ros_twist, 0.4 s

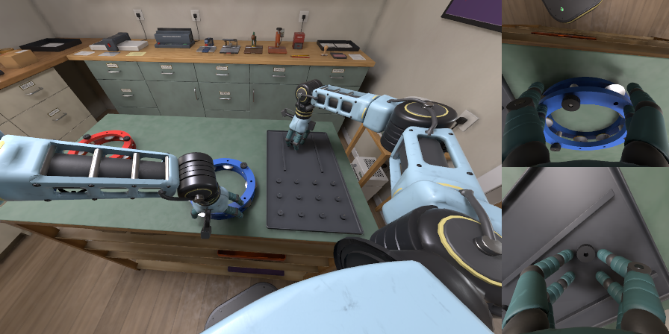R 529 -454 21, 0 0 -100, 39 -92 0, 32, tips 19 -24 131, 19 24 132, -19 24 131, -19 -24 131. L 368 -50 46, 19 -9 -98, 43 90 0, 112, tips 19 66 131, 19 -66 131, -19 -67 130, -19 68 130. Base. Head -26 49. Camera 121 -36 498, 59 -29 -76, -44 -90 0

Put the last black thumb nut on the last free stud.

right_twist: {linear: {x: 0.000, y: 0.000, z: 0.000}, angular: {x: 0.00, y: 0.00, z: 0.00}}
right_gripper: {position: 0.021}
right_thumb: {thumb_x: 0.000, thumb_y: 0.014, thumb_z: 0.000}
right_index: {index_x: 0.000, index_y: -0.015, index_z: -0.002}
right_middle: {middle_x: 0.000, middle_y: -0.009, middle_z: 0.000}
right_ring: {ring_x: 0.000, ring_y: 0.009, ring_z: 0.000}
left_twist: {linear: {x: 0.001, y: 0.001, z: -0.003}, angular: {x: 0.00, y: 0.00, z: 0.00}}
left_gripper: {position: 0.112}
left_thumb: {thumb_x: 0.000, thumb_y: 0.000, thumb_z: 0.000}
left_index: {index_x: 0.000, index_y: 0.000, index_z: 0.000}
left_middle: {middle_x: 0.000, middle_y: 0.003, middle_z: 0.003}
left_ring: {ring_x: 0.000, ring_y: -0.004, ring_z: 0.000}
cmd_vel: {linear: {x: 0.000, y: 0.000}, angular: {z: 0.000}}
head: {pan: 0.00, tilt: 0.00}
